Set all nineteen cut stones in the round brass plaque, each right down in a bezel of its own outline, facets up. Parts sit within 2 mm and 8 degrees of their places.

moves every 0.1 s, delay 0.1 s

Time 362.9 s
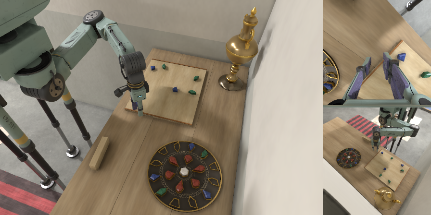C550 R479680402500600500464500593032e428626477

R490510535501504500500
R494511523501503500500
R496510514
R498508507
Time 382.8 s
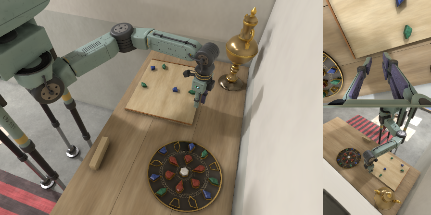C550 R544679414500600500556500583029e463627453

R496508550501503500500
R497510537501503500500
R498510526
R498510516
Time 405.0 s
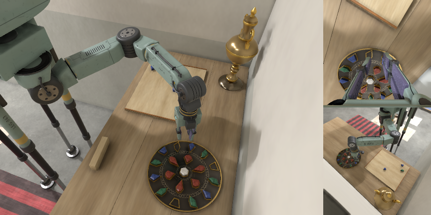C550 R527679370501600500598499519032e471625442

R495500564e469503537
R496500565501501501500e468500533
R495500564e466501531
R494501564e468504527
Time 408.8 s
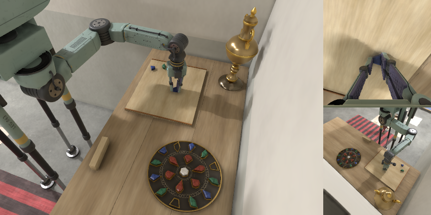C550 R520690443500600500599500514021e436634474

R500487500
R501484499e500489499
R502484494
R504486487
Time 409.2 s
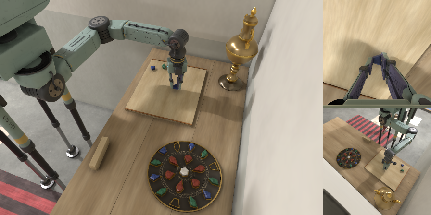C550 R521685443500600500599500514021e436631474

R508489475
R512492465500499500500
R516494454e530493481
R518496447500499500500e533493477
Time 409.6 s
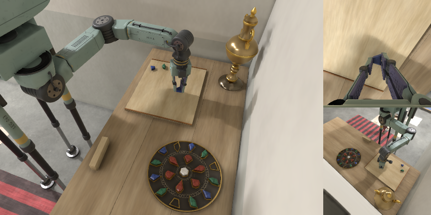C550 R525680431500600500599500515021e442629471

R519498442500499500500e536497473
R519499440e537497469
R519500441500499499500
R520500441500499499500
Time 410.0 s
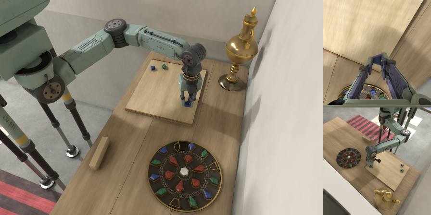C550 R533679407499600500599500516021e457626459

R520500440
R520500441500498500500e531499457
R520500439e529497453
R520500440499499499500e526497451
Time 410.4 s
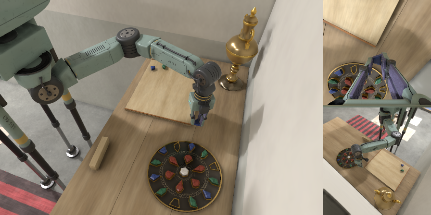C550 R541679381499600501598501519021e472626442

R520501439499499499500
R519502442
R517505448500499499500
R515508455
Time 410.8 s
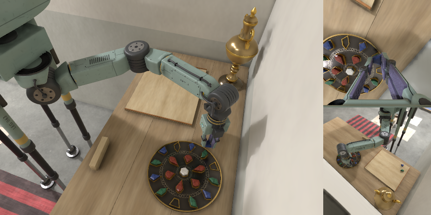C550 R549680356499600500598501520021e482627419

R512510467
R509511476
R505510487
R502509494500499499500e501501495
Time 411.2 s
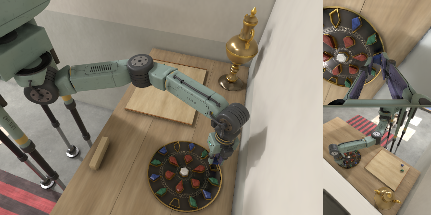C550 R554684342499600500598501520021e486630402

R501507499
R501504500
hold
hold
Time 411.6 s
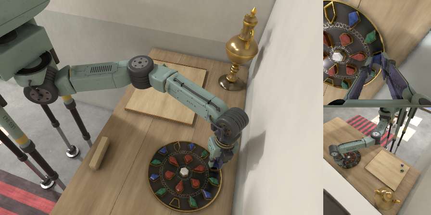C550 R554687342500600500598500521021e486630401

hold
R500501500
R500503500
R500505500500501500500
R500505500
R501505500
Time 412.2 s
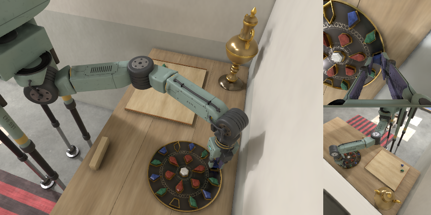C550 R554688342500600500598500521021e486631401

R501505500
R500505500
R500505500
R500505501
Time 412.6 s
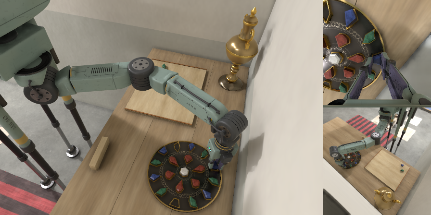C550 R554690342500600500598500520021e486632401

R500504500
hold
R500501500
hold
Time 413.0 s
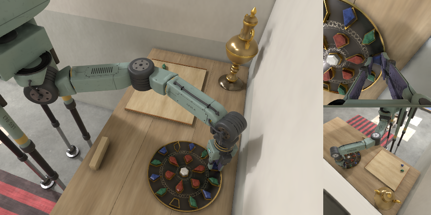C550 R554692342500600500598500520021e486633401

hold
R500500500500500500510
R500500500500500500506
hold
hold
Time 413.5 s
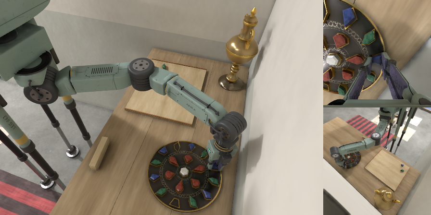C550 R554692342500600500598500520026e486633401

hold
hold
R500496500
R500492500
R500487500
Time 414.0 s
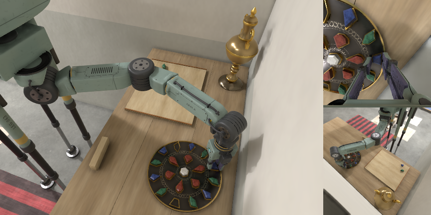C550 R554691342500600500598500520027e486633401

R500484501
R498483506
R496483515500499500500e497489516
R492485527e495489529
